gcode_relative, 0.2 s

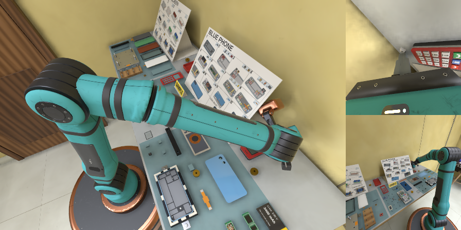R 808 78 20, 41 53 -74, -86 -5 -51, 0. Camera 496 -282 646, -13 62 -77, 99 2 -15

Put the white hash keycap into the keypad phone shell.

G91 G1 X4.7 Y-5.8 Z0.7 A0.1 B-1.4 C-0.6 S0.0
